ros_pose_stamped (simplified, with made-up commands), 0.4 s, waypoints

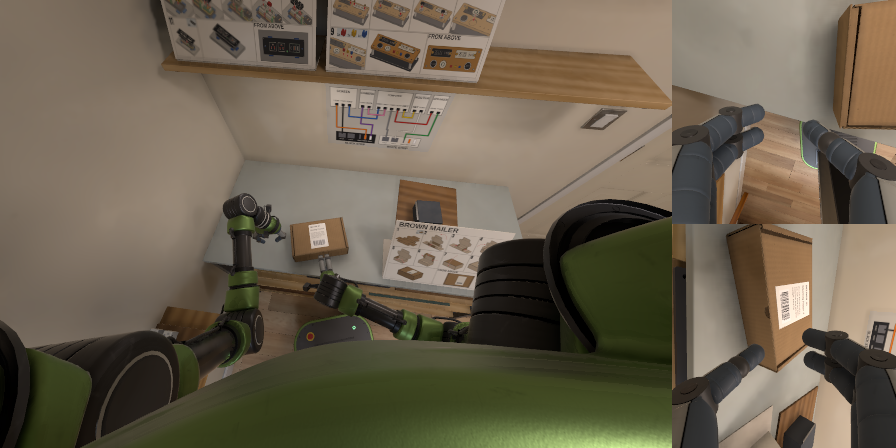R 356 -18 172, 80 1 -60, 60 1 80, 34, tips 0 -26 146, 12 24 146, -12 25 147. L 495 177 178, 4 17 -98, -18 -97 -18, 34, tips 0 26 146, 12 -25 147, -12 -25 146. Base. Camera 96 -12 985, 46 -8 -88, -18 -98 0
right_pose: {position: {x: 0.3560, y: -0.0183, z: 0.1719}, orientation: {x: 0.628, y: 0.635, z: 0.320, w: 0.316}}
right_gripper: {position: 0.0339}
right_thumb: {thumb_x: 0.0000, thumb_y: -0.0263, thumb_z: 0.1457}
right_index: {index_x: 0.0115, index_y: 0.0245, index_z: 0.1464}
right_middle: {middle_x: -0.0115, middle_y: 0.0249, middle_z: 0.1466}
left_pose: {position: {x: 0.4950, y: 0.1771, z: 0.1781}, orientation: {x: -0.992, y: 0.094, z: -0.010, w: 0.089}}
left_gripper: {position: 0.0342}
left_thumb: {thumb_x: 0.0000, thumb_y: 0.0259, thumb_z: 0.1458}
left_index: {index_x: 0.0115, index_y: -0.0254, index_z: 0.1468}
left_middle: {middle_x: -0.0115, middle_y: -0.0253, middle_z: 0.1465}
base: {forward: 0.0000, left: 0.0000, turn_left: 0.000}

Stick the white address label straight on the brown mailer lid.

right_pose: {position: {x: 0.3540, y: -0.0177, z: 0.1724}, orientation: {x: 0.628, y: 0.635, z: 0.320, w: 0.316}}
right_gripper: {position: 0.0343}
right_thumb: {thumb_x: 0.0000, thumb_y: -0.0264, thumb_z: 0.1457}
right_index: {index_x: 0.0115, index_y: 0.0246, index_z: 0.1463}
right_middle: {middle_x: -0.0115, middle_y: 0.0255, middle_z: 0.1466}
left_pose: {position: {x: 0.4950, y: 0.1771, z: 0.1779}, orientation: {x: -0.992, y: 0.093, z: -0.008, w: 0.090}}
left_gripper: {position: 0.0341}
left_thumb: {thumb_x: 0.0000, thumb_y: 0.0257, thumb_z: 0.1458}
left_index: {index_x: 0.0115, index_y: -0.0251, index_z: 0.1469}
left_middle: {middle_x: -0.0115, middle_y: -0.0245, middle_z: 0.1466}
